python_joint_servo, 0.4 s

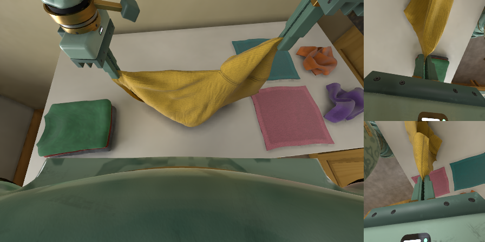R joints 131 49 -91 124 -101 119 -52, 367 -186 1117, 0 0 -100, 100 -2 0, 3. L joints 119 46 -98 128 137 -106 22, 384 170 1017, 0 1 -100, -100 3 0, 5. Torso joints 282. Base. Head 0 69. Camera 145 0 1291, 36 0 -93, 0 -100 0
right.servo_j([2.284, 0.851, -1.594, 2.161, -1.759, 2.077, -0.914])
right.gripper.move(0.003)
left.servo_j([2.071, 0.806, -1.704, 2.228, 2.397, -1.852, 0.387])
left.gripper.move(0.005)
torso.move(0.282)
base.move(0.000, 0.000, 0.000)
head.move(0.002, 1.200)

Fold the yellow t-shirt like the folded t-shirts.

right.servo_j([2.329, 0.867, -1.602, 2.124, -1.757, 2.132, -0.965])
right.gripper.move(0.000)
left.servo_j([2.083, 0.780, -1.689, 2.203, 2.415, -1.855, 0.374])
left.gripper.move(0.000)
